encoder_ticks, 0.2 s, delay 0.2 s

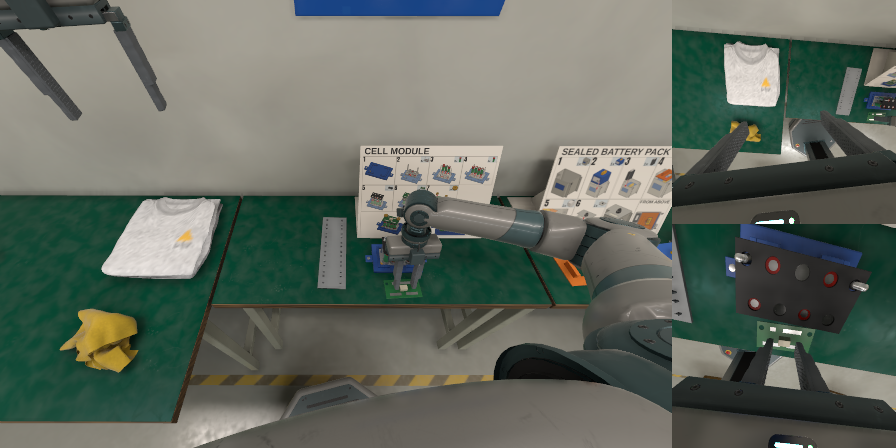R joints 42 53 -68 116 71 -92 -112, 399 -280 835, -26 4 -96, -16 -99 1, 38. L joints 120 38 -102 86 112 -98 47, 637 258 1300, 0 0 -100, 0 -100 0, 128. Torso joints 816. Base. Camera 129 -17 1534, 59 -13 -79, -22 -98 0
2521,2649,1274,3373,2855,1004,776,38,3409,2484,885,3028,3327,932,2582,128,816,0,0,2048

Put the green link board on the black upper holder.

2506,2647,1269,3358,2837,1027,764,38,3409,2484,885,3028,3327,932,2583,128,816,0,0,2048
